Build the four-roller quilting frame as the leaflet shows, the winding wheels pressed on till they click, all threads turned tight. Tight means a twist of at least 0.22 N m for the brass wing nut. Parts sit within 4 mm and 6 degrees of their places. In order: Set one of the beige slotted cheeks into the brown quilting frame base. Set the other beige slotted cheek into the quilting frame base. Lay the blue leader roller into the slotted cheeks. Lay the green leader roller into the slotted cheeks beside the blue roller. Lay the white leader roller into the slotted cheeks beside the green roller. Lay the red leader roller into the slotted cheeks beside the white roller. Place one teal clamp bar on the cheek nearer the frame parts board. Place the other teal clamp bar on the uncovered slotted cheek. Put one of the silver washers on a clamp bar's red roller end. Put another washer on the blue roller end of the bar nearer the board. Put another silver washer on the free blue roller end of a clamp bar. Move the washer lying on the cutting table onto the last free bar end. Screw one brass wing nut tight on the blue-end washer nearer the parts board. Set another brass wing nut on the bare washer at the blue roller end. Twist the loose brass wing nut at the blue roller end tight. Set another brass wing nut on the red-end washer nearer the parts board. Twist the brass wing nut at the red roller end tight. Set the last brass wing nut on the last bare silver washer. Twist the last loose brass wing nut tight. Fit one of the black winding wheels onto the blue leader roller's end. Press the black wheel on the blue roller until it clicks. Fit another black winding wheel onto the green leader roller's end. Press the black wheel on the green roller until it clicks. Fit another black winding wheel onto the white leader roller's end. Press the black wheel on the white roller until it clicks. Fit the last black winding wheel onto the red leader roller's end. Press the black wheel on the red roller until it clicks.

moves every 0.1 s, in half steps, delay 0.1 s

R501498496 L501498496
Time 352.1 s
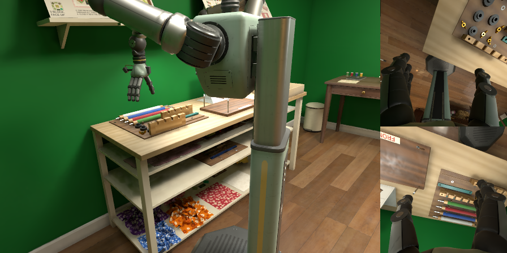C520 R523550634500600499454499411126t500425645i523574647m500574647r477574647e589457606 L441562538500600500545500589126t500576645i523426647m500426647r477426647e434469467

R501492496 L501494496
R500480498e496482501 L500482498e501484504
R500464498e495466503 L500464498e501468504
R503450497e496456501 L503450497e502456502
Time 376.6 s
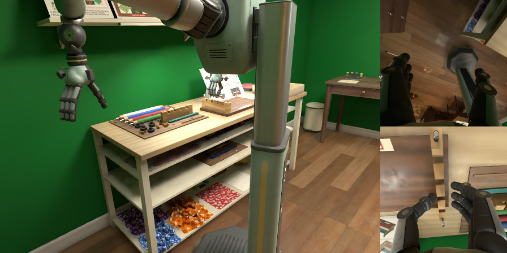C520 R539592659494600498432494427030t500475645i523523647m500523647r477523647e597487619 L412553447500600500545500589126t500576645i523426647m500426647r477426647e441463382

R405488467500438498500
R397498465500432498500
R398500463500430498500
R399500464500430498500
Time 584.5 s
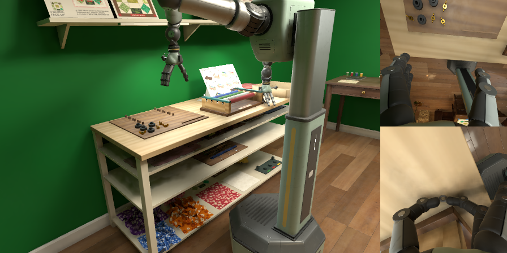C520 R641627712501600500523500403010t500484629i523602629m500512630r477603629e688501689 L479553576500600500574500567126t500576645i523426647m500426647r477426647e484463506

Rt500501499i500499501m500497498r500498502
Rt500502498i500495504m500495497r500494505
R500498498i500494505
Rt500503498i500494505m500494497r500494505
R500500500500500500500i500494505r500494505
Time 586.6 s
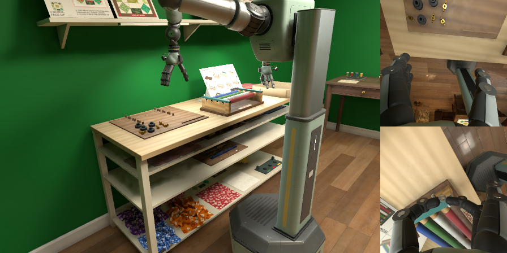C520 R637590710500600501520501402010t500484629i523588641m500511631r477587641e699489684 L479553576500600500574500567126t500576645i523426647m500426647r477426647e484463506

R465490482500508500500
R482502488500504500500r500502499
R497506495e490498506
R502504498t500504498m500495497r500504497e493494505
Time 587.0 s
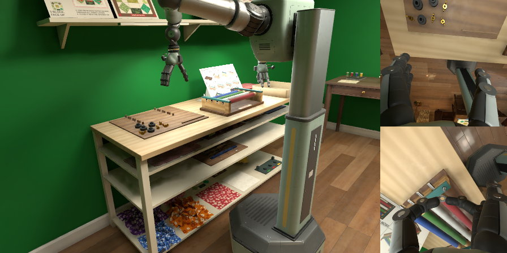C520 R629588706500600501514501401010t500484629i523588641m500511631r477587642e695490687 L479553576500600500574500567126t500576645i523426647m500426647r477426647e484463506

hold
R500500498
hold
hold
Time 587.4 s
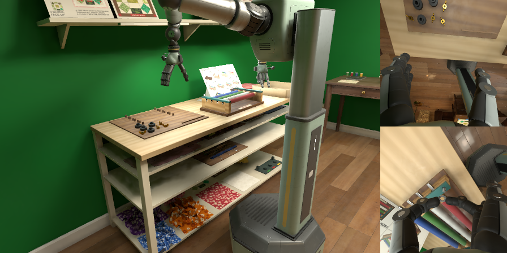C520 R629589706500600500514500401010t500484629i523588641m500511631r477587641e695489687 L479553576500600500574500567126t500576645i523426647m500426647r477426647e484463506

R501506496
R499516496
R499526496
R499530494
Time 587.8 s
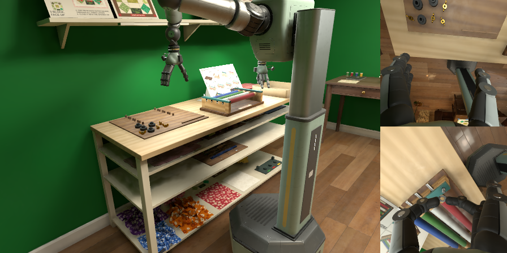C520 R629591706500600500514500401010t500484629i523588641m500511631r477586642e694489687 L479553576500600500574500567126t500576645i523426647m500426647r477426647e484463506

R499524496
R500514498
R500506498
hold
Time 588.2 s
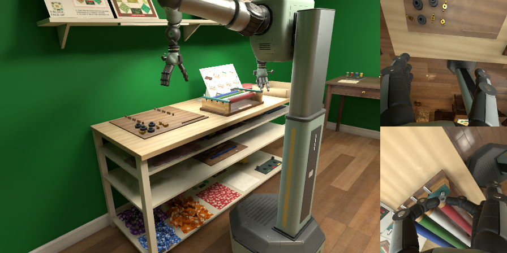C520 R629596705500600500514500401010t500484629i523588641m500511631r477586642e693491688 L479553576500600500574500567126t500576645i523426647m500426647r477426647e484463506

hold
R500502498
R500506498
R501510496
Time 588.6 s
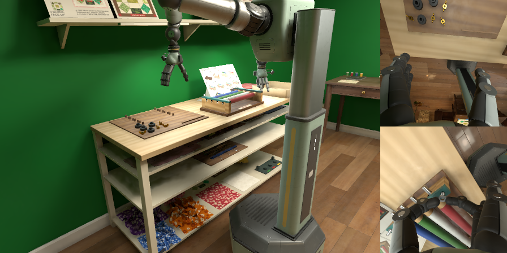C520 R629597705500600500514500401010t500484629i523588641m500511631r477586642e692491688 L479553576500600500574500567126t500576645i523426647m500426647r477426647e484463506

R502510498
R502510498
R502510498
R500508498
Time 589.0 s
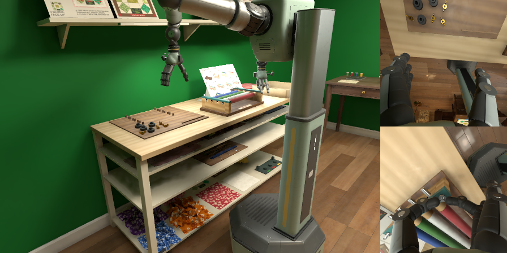C520 R629599705500600500514500401010t500484629i523588641m500511631r477586642e692492688 L479553576500600500574500567126t500576645i523426647m500426647r477426647e484463506

R500502498
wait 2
Rt500502499m500497499r500503498
Rt500499500m500499500r500501500
Rm500501500
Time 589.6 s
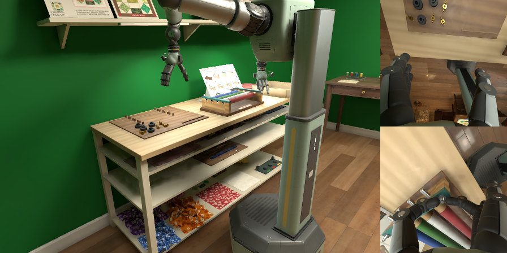C520 R629600705500600500514500401010t500484629i523588641m500511631r477586642e692492688 L479553576500600500574500567126t500576645i523426647m500426647r477426647e484463506

hold
Rt500498500m500502500
R500496498t500496500i500507495m500506500r500508495
R500490498t500493500i500509493m500509500r500510493
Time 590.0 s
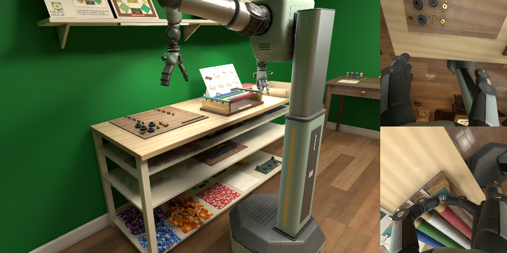C520 R629600705500600500514500401011t500483629i523588641m500512631r477587642e692492688 L479553576500600500574500567126t500576645i523426647m500426647r477426647e484463506

R500484498t500495500i500512491r500513491
R498466500500502500500i500509493r500508494
R492446500500506500500i500506495r500505496
R478434497498516500500i500503497r500504496
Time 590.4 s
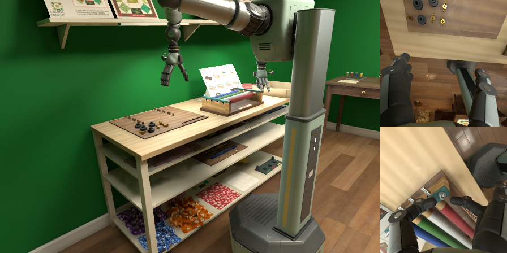C520 R628596705500600500514500401025t500477629i523599632m500520631r477598633e692491688 L479553576500600500574500567126t500576645i523426647m500426647r477426647e484463506

R466436497498524500500
R461452500498526500500r500503497
R467472499498522500500r500503498
R482486498498514500500r500502498
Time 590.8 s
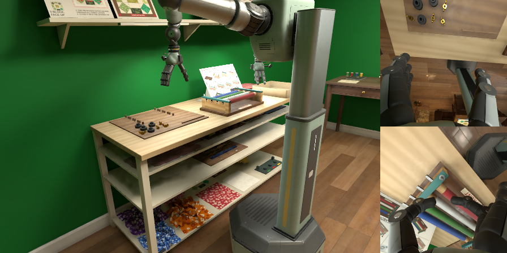C520 R622584705500600500498500400026t500477629i523602629m500521631r477598633e690489690 L479553576500600500574500567126t500576645i523426647m500426647r477426647e484463506

R496494499r500504496
Rr500502498
Rr500502498
hold
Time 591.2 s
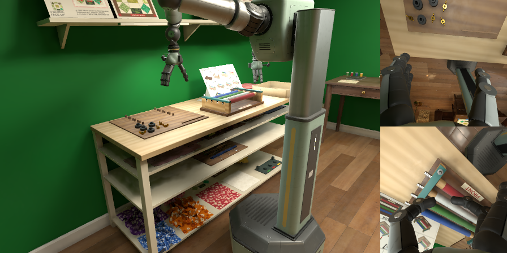C520 R620582705500600499492499400026t500477629i523602629m500521631r477602630e688488691 L479553576500600500574500567126t500576645i523426647m500426647r477426647e484463506

hold
hold
R500500500
hold
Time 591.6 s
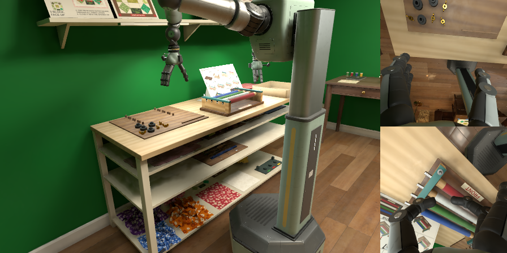C520 R620582705500600499492499400026t500477629i523602629m500521631r477602629e688488691 L479553576500600500574500567126t500576645i523426647m500426647r477426647e484463506

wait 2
Rt500499502m500502502
Rt500488511m500513510
Rt500471517m500533517
Rt500457515m500541515
Rt500458507m500537507
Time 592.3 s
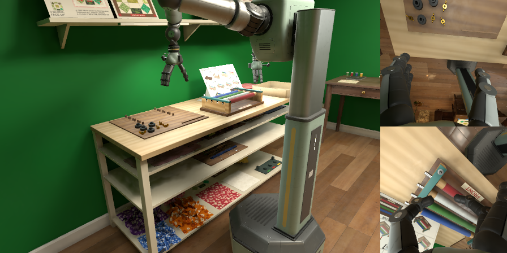C520 R620582706500600499492499400048t500467639i523602629m500533641r477602629e687488691 L479553576500600500574500567126t500576645i523426647m500426647r477426647e484463506

Rt500474501m500525499
Rt500485497
hold
hold
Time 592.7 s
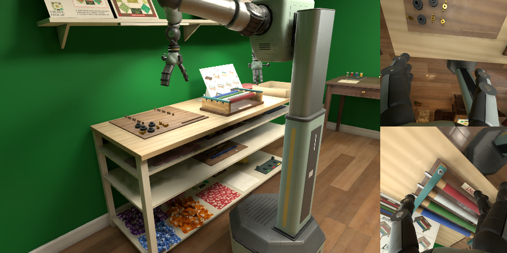C520 R620582706500600499492499400126t500428646i523602629m500571647r477602629e687488691 L479553576500600500574500567126t500576645i523426647m500426647r477426647e484463506

Li500498499r500498499
Li500491496r500491496
Li500483491r500483491
Li500481489r500481489
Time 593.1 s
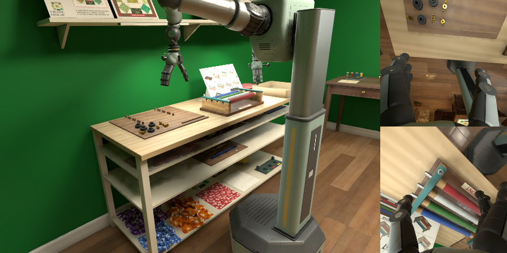C520 R620582706500600499492499400126t500425645i523602629m500573647r477602629e687488691 L479553576500600500574500567126t500576645i523424646m500426647r477424646e484463506

Li500480487r500480487
Li500485490r500485490
hold
hold
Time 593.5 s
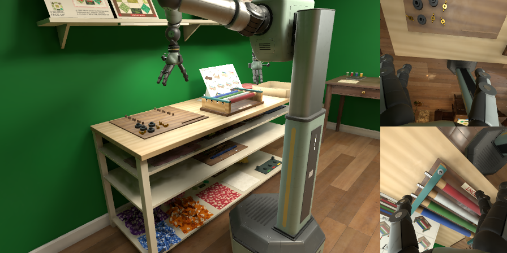C520 R620582706500600499492499400126t500424645i523602629m500573647r477602629e687488691 L479553576500600500574500567126t500576645i523401632m500426647r477401632e484463506

Li500499499r500499499
B500503503
B499510513
Li500498498r500498498 B497520526
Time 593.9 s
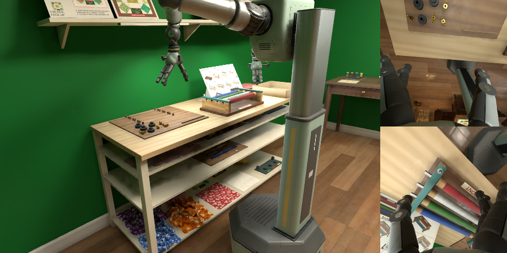C520 R618583705500600499493499400126t500424645i523602629m500573647r477602629e687488691 L479553575500600500573500568126t500576645i523399631m500426647r477399631e484463505

B495531540
B494540551
B492549563
B491553568
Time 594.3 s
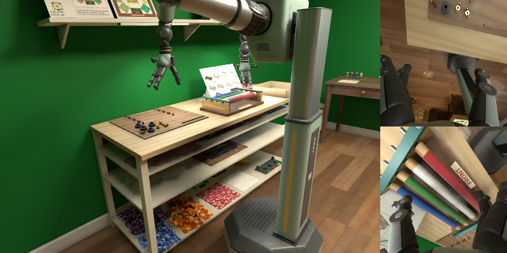C520 R590583692500600499506499400126t500424645i523602629m500573647r477602629e664488688 L469553545500600500564500577126t500576645i523399631m500426647r477399631e483463480

B490557573
B490557574
B490557574
B491553569
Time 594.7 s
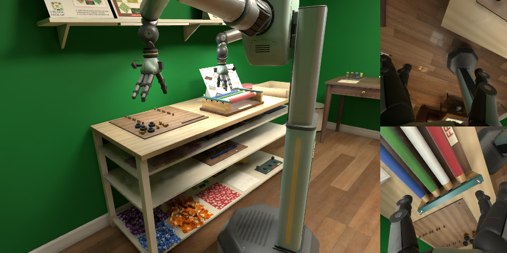C520 R547583662501600499528499404126t500424645i523602629m500573647r477602629e622488674 L461553492500600500546500589126t500576645i523399631m500426647r477399631e489463433

B492546560
R505502505500500502500 B493541554
B496531541
B498522528
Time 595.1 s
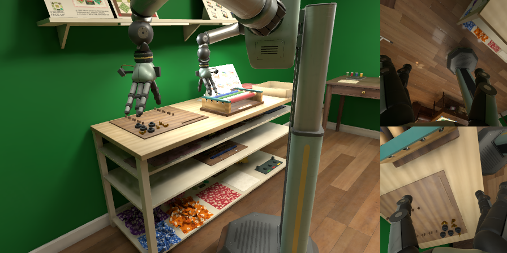C520 R518582631501600500544499410126t500424645i523602629m500573646r477602629e588488656 L463554448500600501529499596126t500576645i523399631m500426647r477399631e502463394

R503502507 B499510514
hold
hold
hold
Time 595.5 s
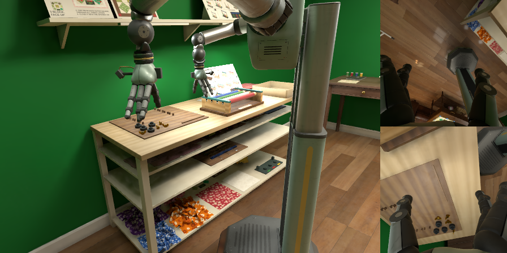C520 R513583625501600499548499412126t500424645i523602629m500573646r477602629e579488650 L465553441500600500526500597126t500576645i523399631m500426647r477399631e507463384

hold
hold
hold
hold
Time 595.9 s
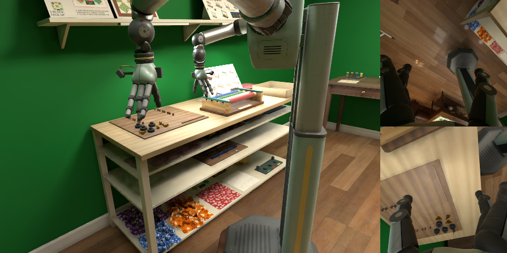C520 R513582625500600499547499412126t500424645i523602629m500573646r477602629e579488650 L465553441500600500526500597126t500576645i523399631m500426647r477399631e507463384

hold
hold
R497502497500502500500t500501500m500499500 Lt500499500i500498498m500501500r500498498
R492504492t500505500m500495500 Lt500496500m500504500
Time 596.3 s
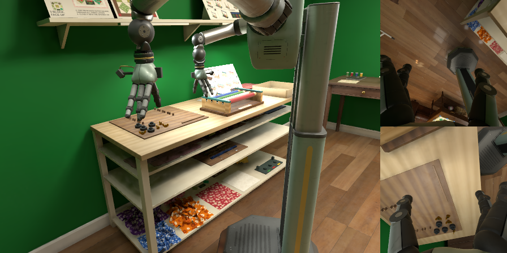C520 R513583626500600499547499412126t500424645i523602629m500573646r477602629e579488650 L465553441500600500526500597126t500576645i523399631m500426647r477399631e507463384

R483508486500504500500t500508500m500492500 Lt500493500m500508500
R477510483500508500500t500510500m500490500 Lt500490500i500498498m500510500r500498498
R471514481500508500500t500511500m500490500 L502498498t500489500m500510500
R469516481500508500500t500510500m500489500 Lt500491500m500510500
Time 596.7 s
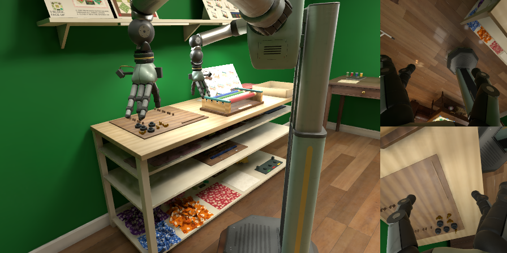C520 R509585623501600499543499410113t500433645i523602629m500564647r477602629e574489649 L465553441500600500526500597114t500567645i523400631m500436647r477400631e507463384

R470516479498508500500t500508500m500489500 Lt500492500m500511500
R470514479498510500500t500506500m500489500 Lt500494500m500511500
R470514479500510502500t500506500m500489500 L502496498t500494500m500511500
R472514479500508502500t500507500m500488500 Lt500494499m500511500
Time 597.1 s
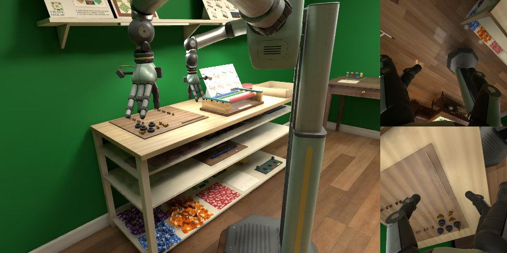C520 R501589618501600498537498407091t500442645i523602629m500551647r477602629e565491647 L465553441500600500526500597093t500558646i523400631m500448647r477400631e507463384

R472514479500508500500t500508500m500488500 Lt500493499m500511500
R468514479500508500500t500508500m500488500 L502498500t500492499m500511500
R467516481500508500500t500509500m500488500 Lt500491500m500511500
R469516481500510500500t500509500m500488500 Lt500491500m500505500
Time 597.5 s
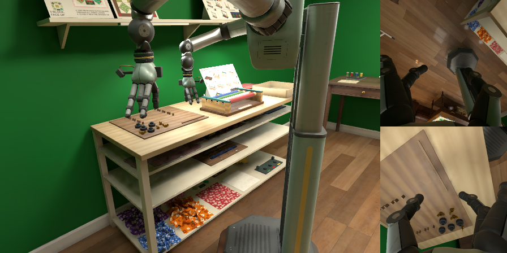C520 R494592614501600498531498405070t500450645i523602629m500537647r477602629e558494644 L465553441500600500526500597073t500551645i523400631m500461647r477400631e507463384

R470514479500510500500t500509500m500488500 Lt500491500m500505500
R472514479500508502500t500509500m500489500 Lt500491500
R472516479500508502500t500509500m500495500 Lt500491500
R470516479500508500500t500510500m500496500 L504496501t500498500i500498498m500505499r500498498
